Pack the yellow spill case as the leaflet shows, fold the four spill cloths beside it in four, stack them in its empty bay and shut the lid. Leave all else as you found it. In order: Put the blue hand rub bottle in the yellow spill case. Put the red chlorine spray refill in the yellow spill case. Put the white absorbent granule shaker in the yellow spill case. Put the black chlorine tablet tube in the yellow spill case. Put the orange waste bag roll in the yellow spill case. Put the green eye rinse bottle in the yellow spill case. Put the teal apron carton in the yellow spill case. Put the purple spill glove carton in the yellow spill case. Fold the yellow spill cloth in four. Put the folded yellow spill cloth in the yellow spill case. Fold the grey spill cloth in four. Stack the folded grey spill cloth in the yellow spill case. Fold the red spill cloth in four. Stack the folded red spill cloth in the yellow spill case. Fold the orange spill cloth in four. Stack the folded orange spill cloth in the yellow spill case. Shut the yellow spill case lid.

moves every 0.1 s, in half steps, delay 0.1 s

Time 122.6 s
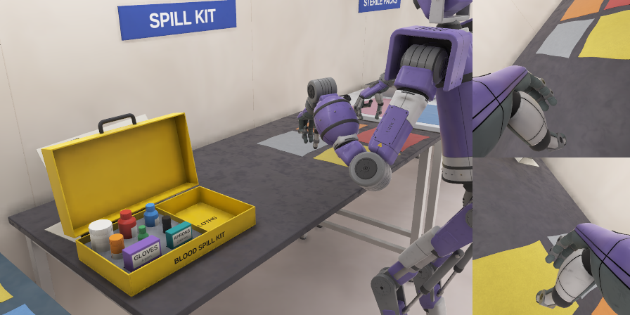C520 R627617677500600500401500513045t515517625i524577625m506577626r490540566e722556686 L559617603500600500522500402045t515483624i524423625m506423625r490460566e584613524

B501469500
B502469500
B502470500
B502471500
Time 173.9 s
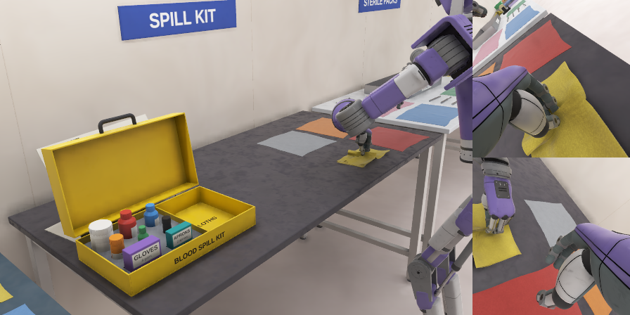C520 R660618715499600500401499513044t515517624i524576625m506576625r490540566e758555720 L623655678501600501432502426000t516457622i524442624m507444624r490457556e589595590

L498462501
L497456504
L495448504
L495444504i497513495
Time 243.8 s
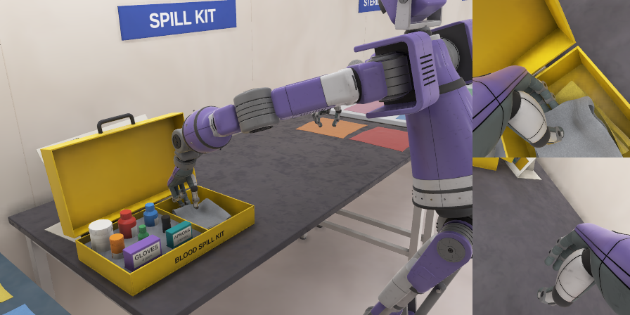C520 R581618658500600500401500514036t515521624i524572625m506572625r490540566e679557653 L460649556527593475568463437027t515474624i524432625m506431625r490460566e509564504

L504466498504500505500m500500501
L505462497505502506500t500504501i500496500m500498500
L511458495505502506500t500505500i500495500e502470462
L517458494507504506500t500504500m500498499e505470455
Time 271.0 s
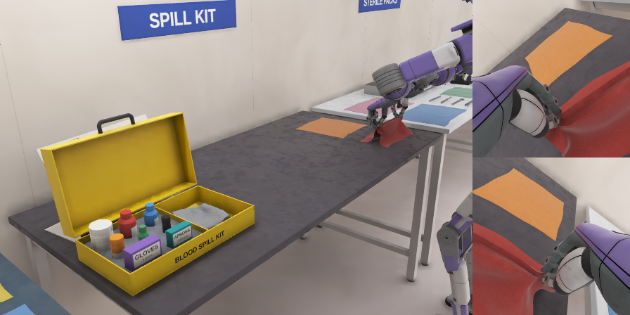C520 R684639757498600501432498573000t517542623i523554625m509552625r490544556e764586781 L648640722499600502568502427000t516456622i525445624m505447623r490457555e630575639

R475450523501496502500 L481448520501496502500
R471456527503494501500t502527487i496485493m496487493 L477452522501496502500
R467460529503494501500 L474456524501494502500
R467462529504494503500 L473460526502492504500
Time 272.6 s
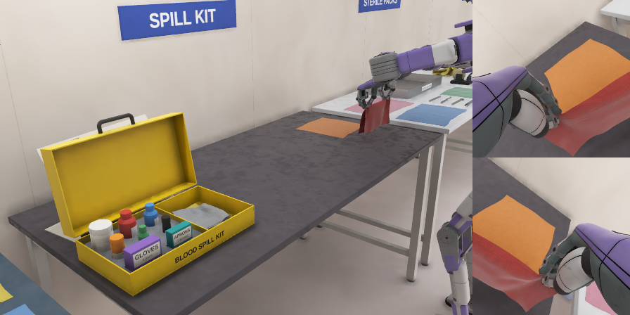C520 R671621768495600504427493568000t517541623i526551625m509552625r490544556e759577785 L638621732495600504573506432000t516456622i525445624m505447623r490457555e627565644

hold
hold
hold
hold
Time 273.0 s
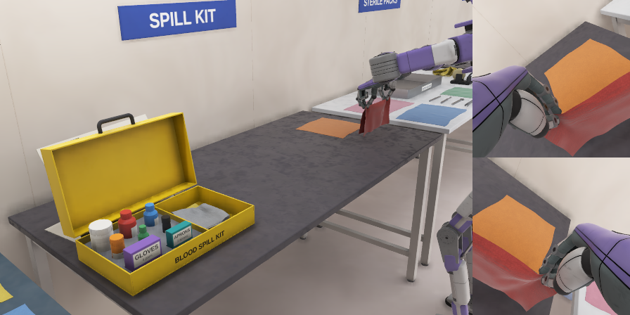C520 R671621768495600504427493568000t517541623i526551625m509552625r490544556e759577785 L638621732495600504573506432000t516456622i525445624m505447623r490457555e627566644

hold
hold
hold
R503512496 L504512498
R506524493 L506524495501498502500
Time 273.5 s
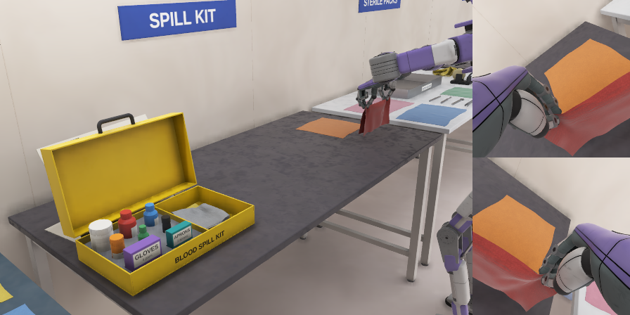C520 R671621768495600504427493568000t517541623i526551625m509552625r490544556e759577785 L638621732495600504573506432000t516456622i525445624m505447623r490457555e627566644

R509536491e505512497 L510536493
R514540487503500501500e509514496 L515540489504500503500
R517538485504500505500 L519538484504500505500
R521534479506500508500 L522536481508500507500
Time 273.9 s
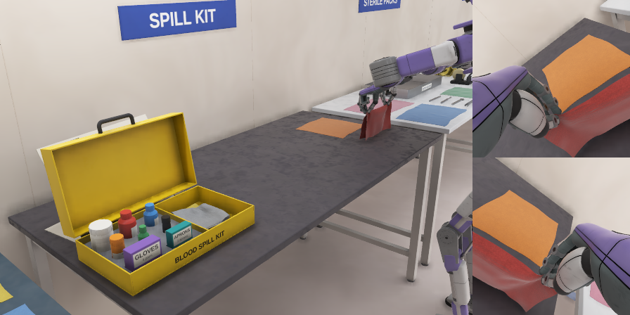C520 R673628766495600505427493567000t517541623i526551625m509552625r490544556e761580784 L640628730494600505574508433000t516456622i525445624m505447623r490457555e628570644

R525532477508500507500 L525534477508500507500
R526530476508500507500 L526532475506500508500
R526532476509500509500 L524530475507500510500
R526532476509500509500 L525530477509500509500
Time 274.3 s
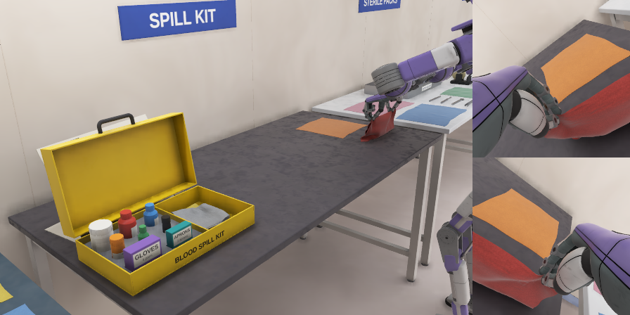C520 R678635762490599510427485567000t517541623i526551625m509552625r490544556e765585782 L645635726489599510573515433000t516456622i525445624m505447623r490457555e630576641

R526530476508500507500 L526530476509500509500e511524490
R525530477508500507500 L526530476508500507500
R526530475507500510500e516520488 L526530476508500507500
R524530475507500510500 L525530477508500507500
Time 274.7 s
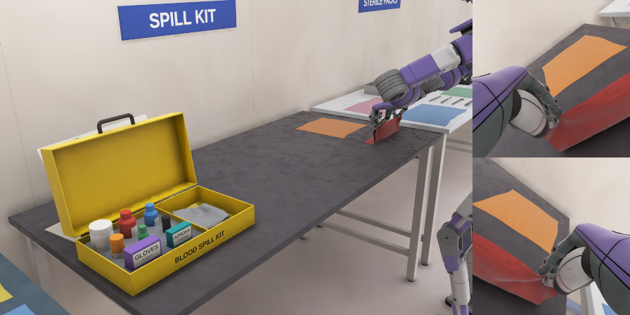C520 R683641757483597516428477566000t517541623i526551625m509552625r490544556e769590779 L650641721482597516572524434000t516456622i525445624m505447623r490457555e632581638

R525530477509500509500 L525528477509500509500
R525528477508500507500m496487493 L525528477507500510500
R523526478508500507500 L524528480506500508500
R523528478508500507500t502528487 L523528478508500507500
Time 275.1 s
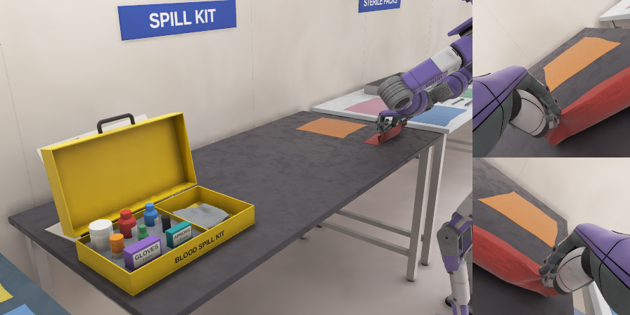C520 R688647752477595522430469564000t517541623i526551625m509552625r490544556e773595775 L655647717476595522570532436000t516456622i525445624m505447623r490457555e636588636

R524528480508500507500 L523526478508500507500e516522497
R524526480506500508500 L523526478506500508500
R524522480506500508500m496486492 L522522481505500506500
R522520481504500505500 L522520481504500505500
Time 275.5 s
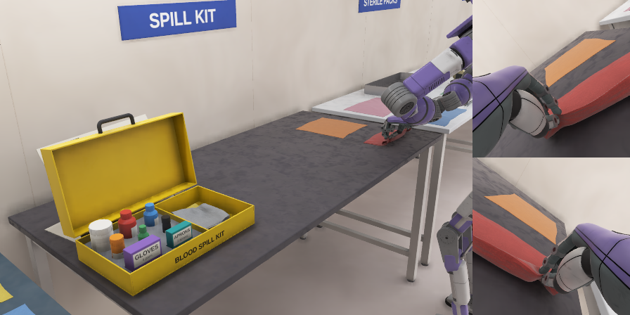C520 R693652748472592527432461562000t517541624i526551625m509552625r490544556e776599771 L660653712471592527568539438000t516456622i525445624m505447623r490457555e639593635

R516512483e503508492 L518512483
R512506488e498504496 L512506488501500502500
R508504494 L506502495
R504502498500500500500 L504502498
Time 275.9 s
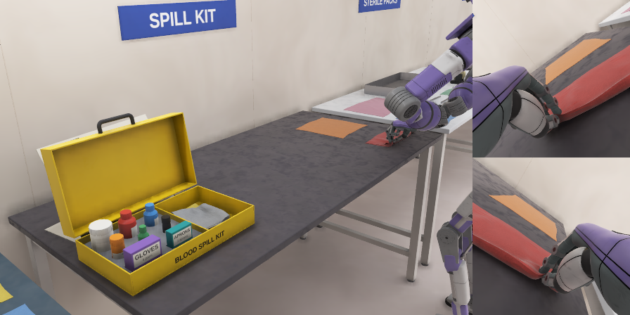C520 R696655745470591528433458561000t516542624i526551625m508552625r490544556e777601769 L664655709469591528567542439000t516456622i525445624m505447623r490457555e642596634

hold
hold
R500498500 L500498500t502478490
R502494499t501521491i495491496m498490495r500499502 L502494499t501485494i497508497m500506497r500501503
R502492499t499503498i497501499m499501499r500497506 L502492499t499503500i499497500m501495501r501503506
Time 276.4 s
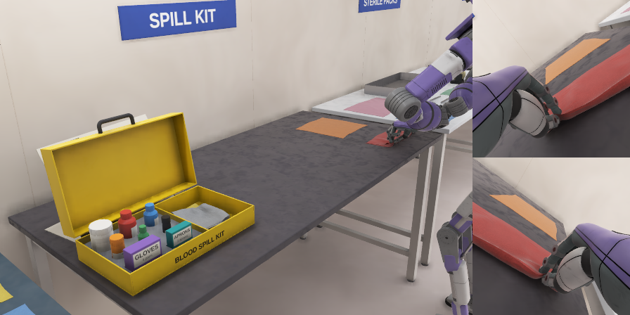C520 R697655744469591528433458561000t516542624i526551625m508552625r490544556e777601769 L664655709469591528567542439000t516456622i525445624m505447623r490457555e642596634

R502494499t499498500i499503500m499503500r500498506 L501492497t499509502i499497501m501495502r500501507
R502492499t499490501i499509500m499509500r500498507 L499492498t498516502i500492501m501489502r500501506
R500492500t499483501i499515500m499516500r500499505 L500492500t499519502i500488501m500486501r500501505
R500494500t500484500i499515500m500514500 Lt500512501m500490500r500501503
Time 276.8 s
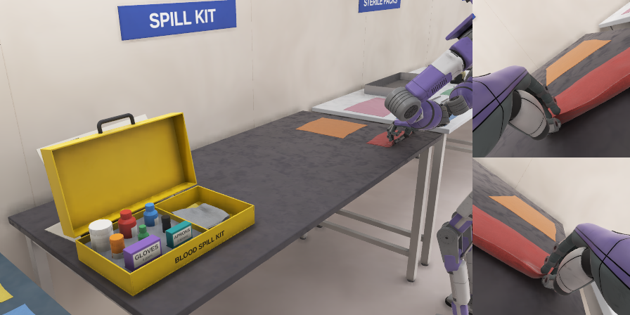C520 R697654744470591528433458561003t515539624i524556625m506556625r490541563e778601770 L664654708469591528567542439009t515464624i523440625m506440625r490459563e641596633

Rt500491500i500508500m500508500 Li500495500
Rt500497500 Lt500501500
hold
R498500501t500498500i500502500m500502500 L500498500t500501500i500499500m500499500
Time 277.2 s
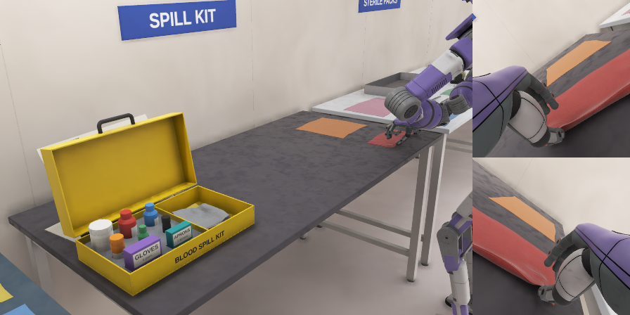C520 R697653744470591528433458561031t515524624i524570625m506570625r490540566e778601770 L664653708469591528567542439031t515476625i524431626m506430625r490460566e641596633

R498492501499498498500i500503500m500503500 L498492501499502498500t500507500i500493500m500493500
R497482504496496497500t500498500i500502500 L495482503496506495500
R494470507492492493500 L494472505492512493500e475464494
R494460510490490489500 L494464507491516491500m500499500e472454491
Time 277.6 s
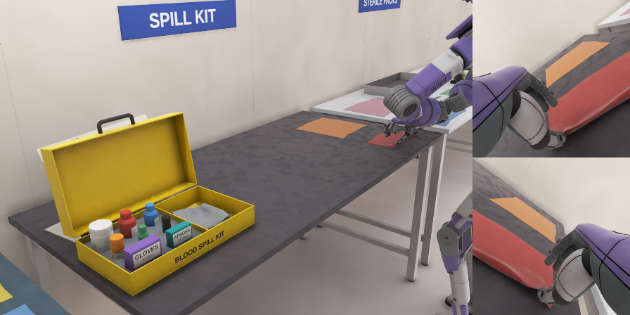C520 R697651745470592526431460561036t515522624i524572625m506573625r490540566e778600771 L664651709471592527566540436043t515482624i524424626m506424625r490460566e640594632

R498456514492486488500 L493462508491518491500e473452489
R503458521492484488500 L496470511489520492500
R511456532491480486500 L501478515490526494500
R517454541493476486500 L503484521492530497500
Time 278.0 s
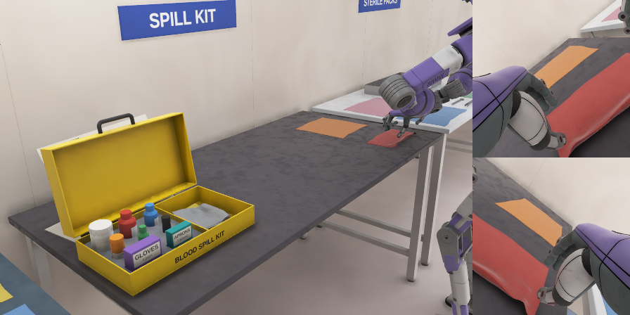C520 R697642748477596518422471555036t515522624i524572625m506573625r490540566e781591777 L663644711481595524558531425044t515483624i524424626m506424625r490460566e635585630

R521456545493474486500 L504492522493532499500
R522456547493474486500 L504494522493532499500
R523456549493476486500 L504494522493534499500e484462508
R523456549493476486500 L505496524492534497500
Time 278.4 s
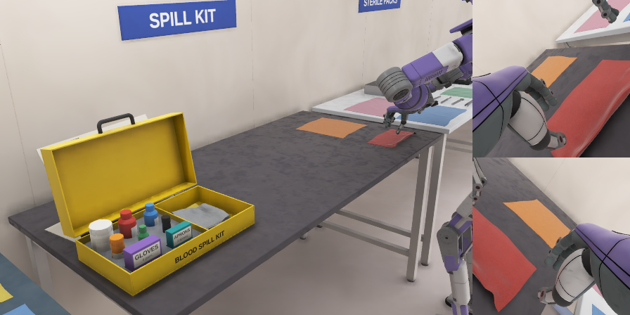C520 R702632757484598510410482540036t515522624i524572625m506573625r490540566e792573783 L664642715487597522539526412044t515483624i524424626m506424625r490460566e631578630

R522458547493476486500 L505496524492534497500
R520460543494476487500 L505496524492534497500
R519464540494478487500 L505496524493534499500
R515470533495482489500 L505496524491532500500
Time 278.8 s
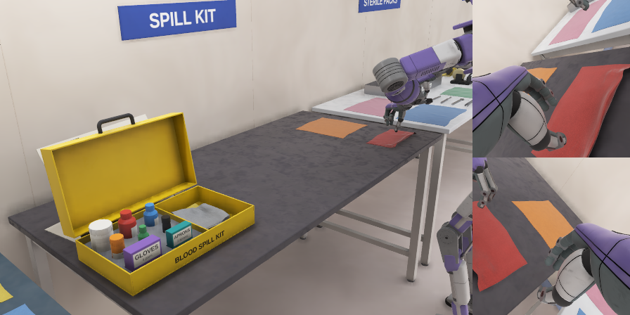C520 R707624766493600504403492525036t515522624i524572625m506573625r490540566e802559782 L666641720494598519516520403044t515483624i524424626m506424625r490460566e628570633

R513478527496486491500 L507496523491532500500
R510482522497488493500 L506494526493534499500e489452543
R507486514498492496500 L506496526492534497500
R504490509499496498500 L505496524492532497500
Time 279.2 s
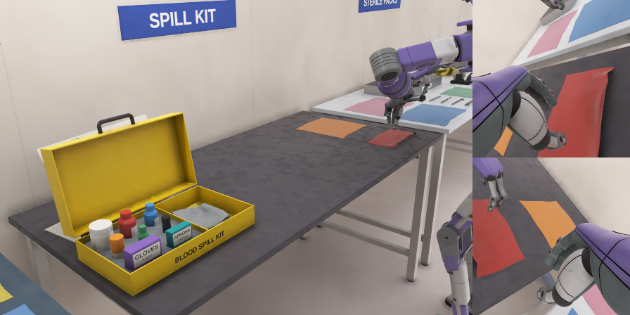C520 R709619772499600500401498515036t515522624i524572625m506573625r490540566e806555781 L667640725498599514492514401044t515483624i524424626m506424625r490460566e626562640

R502498504499498498500 L507496523493532499500
R501500502 L505496524493532499500
L504498522493530499500
L504502518494526501500
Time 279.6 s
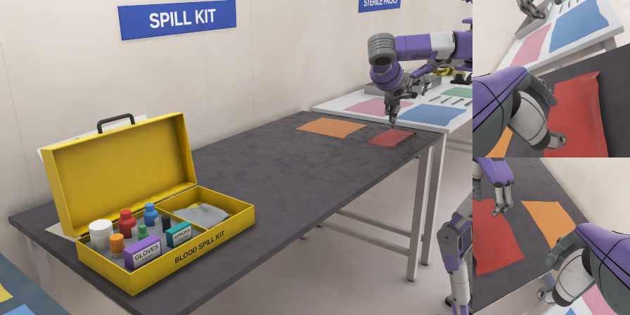C520 R710618773499600500401499514036t515522624i524572625m506573625r490540566e807554780 L668640730502600509469509405044t515483624i524424626m506424625r490460566e626551652

L506508513494524501500
L506514508496524502500
L506518508496524502500
L506520508496522502500
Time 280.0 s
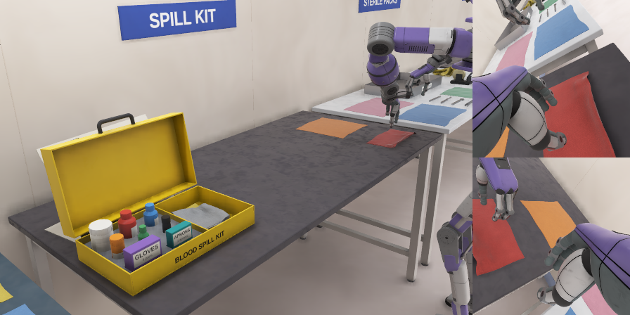C520 R710618773499600500401499514036t515522624i524572625m506573625r490540566e807554780 L670642732502600505452506412044t515483624i524424626m506424625r490460566e628543664

L506520508496522502500
L507520506496522502500
L505516506498520501500
L505514506498516501500e511504524
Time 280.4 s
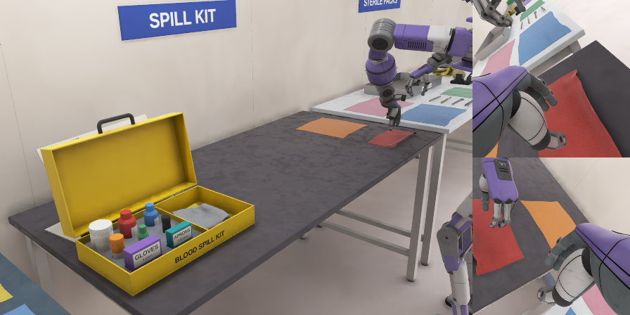C520 R710618773499600500401499514036t515522624i524572625m506573625r490540566e807554780 L671646734502600502439503421044t515483624i524424626m506424625r490460566e632541674

L504510503498512501500
L503508501498508501500
hold
hold
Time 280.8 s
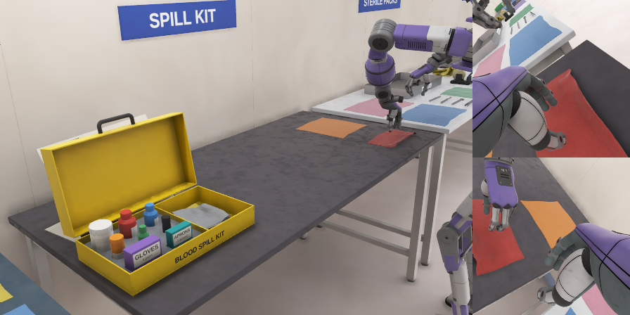C520 R710618773499600500401499514036t515522624i524572625m506573625r490540566e807554780 L672648735501600501432502426044t515483624i524424626m506424625r490460566e634541678

hold
hold
Le497506493
hold
Le493510490
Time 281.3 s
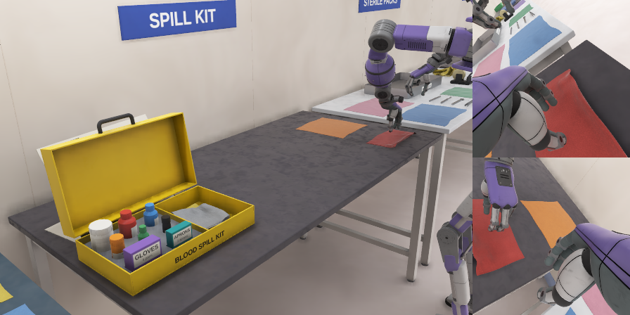C520 R710618773499600500401499514036t515522624i524572625m506573625r490540566e807554780 L672648735502600501433502426044t515483624i524424626m506424625r490460566e634542677

hold
Le492510488
hold
Le494512487
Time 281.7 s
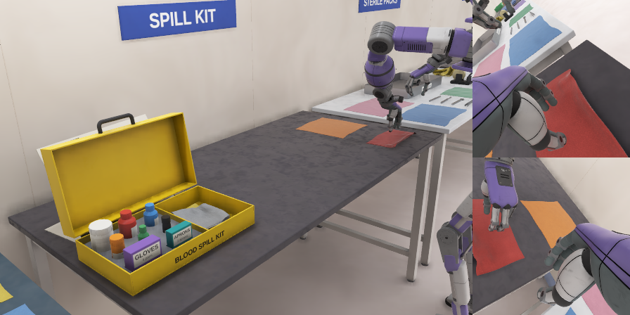C520 R710618773499600500401499514036t515522624i524572625m506573625r490540566e807554780 L672648735501600501433502426044t515483624i524424626m506424625r490460566e633543676

Le493514486
Le492516484
Le492518484
Le491520482
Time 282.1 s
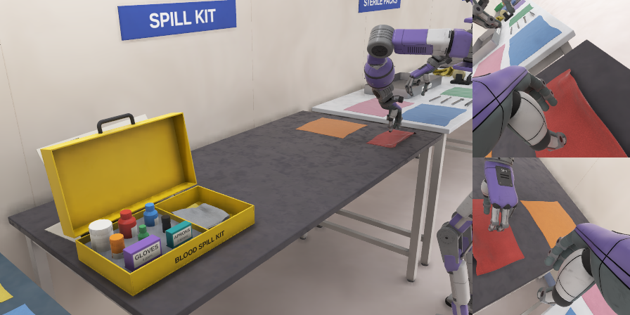C520 R710618773499600500401499514036t515522624i524572625m506573625r490540566e807554780 L672648735502600501433502426044t515483624i524424626m506424625r490460566e632546673

Le492524477
Le492532473
Le491538467
L502502499e490550460
